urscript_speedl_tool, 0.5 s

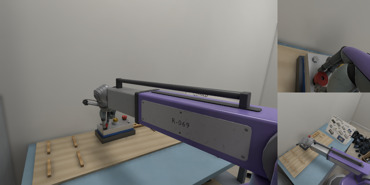R -170 367 781, -2 100 -1, 2 1 100, 23, tips 14 27 122, 24 65 123, 6 66 123, -8 28 65, -17 31 57. Base. Camera 473, 1 23 97, 100 -4 0

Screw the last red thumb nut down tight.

speedl(in_tool([0.000, 0.001, 0.000, -0.01, -0.01, 2.07]), a=5)
rq_move(233)
set_thumb([0.000, 0.000, 0.000])
set_index([0.000, 0.000, 0.000])
set_middle([0.000, 0.000, 0.000])
set_ring([0.000, 0.002, -0.003])
set_little([0.000, 0.000, 0.000])
set_base([0.000, 0.000, 0.000])
